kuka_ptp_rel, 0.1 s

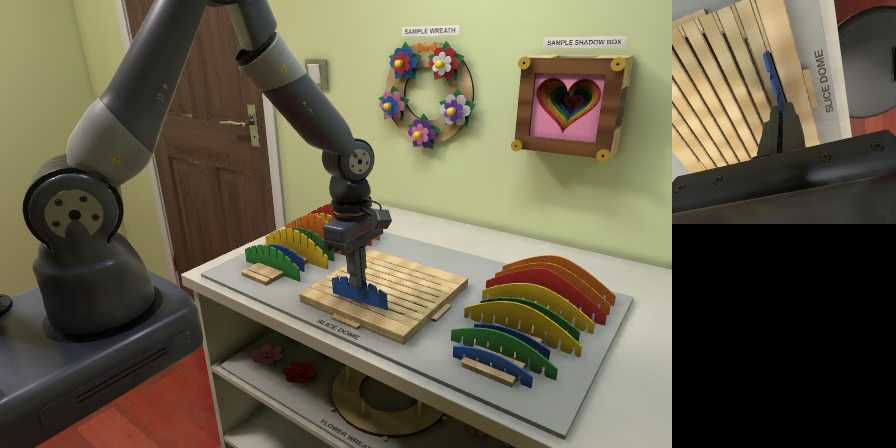R joints 26 44 99 -6 36 69, 427 -190 83, -1 -6 -100, -100 1 1, 2. Torso joints 575. Base. Camera -189 -678 518, 70 61 -38, 64 -77 -5

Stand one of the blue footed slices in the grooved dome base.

GRIP(0.3)
